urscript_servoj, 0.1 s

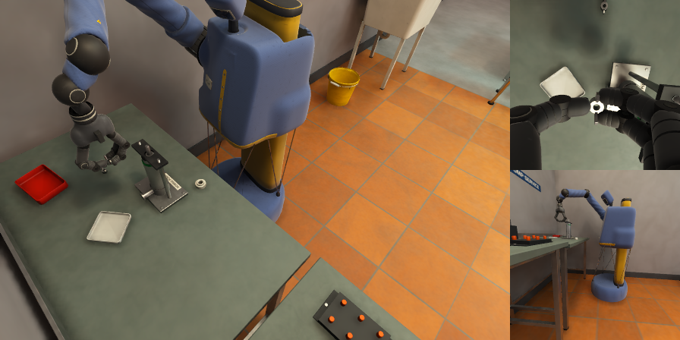R joints 139 -1 -117 94 -57 47 -3, 665 199 1007, -1 0 -100, -98 -17 1, 7, tips 0 -17 158, 15 13 160, -15 13 160. Torso joints 449. Base. Camera 705 942 1697, -42 -50 -76, -79 61 4
servoj([2.4321, -0.0249, -2.0492, 1.6467, -0.9965, 0.8287, -0.0439])
rq_move(243)
set_thumb([0.000, -0.017, 0.158])
set_index([0.015, 0.013, 0.160])
set_middle([-0.015, 0.013, 0.160])
set_torso([0.449])
set_base([0.000, 0.000, 0.0000])

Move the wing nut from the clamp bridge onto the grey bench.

servoj([2.3970, -0.0120, -2.1160, 1.6275, -0.9687, 0.7942, -0.0844])
rq_move(255)
set_thumb([0.000, -0.012, 0.156])
set_index([0.015, 0.010, 0.159])
set_middle([-0.015, 0.008, 0.157])
set_base([0.000, 0.000, -0.0001])
